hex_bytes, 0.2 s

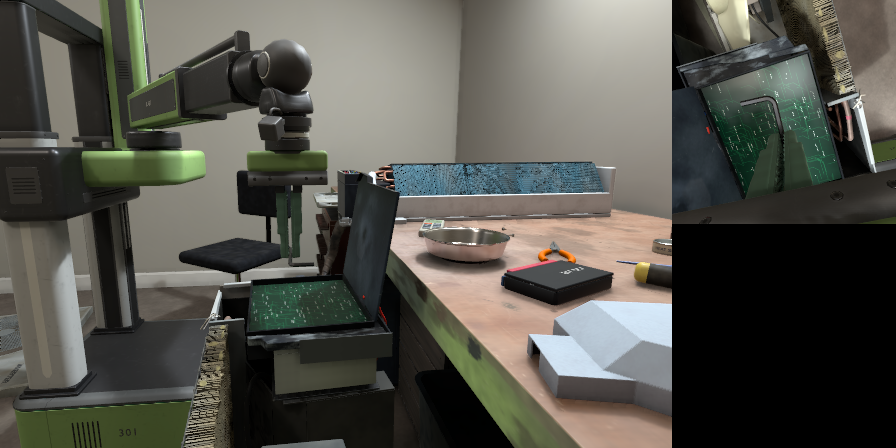R -69 144 578, 0 100 0, -99 0 -10, 5. Camera 873, 0 18 98, 100 1 0

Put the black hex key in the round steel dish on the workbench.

7FB7F770D800800800FF1
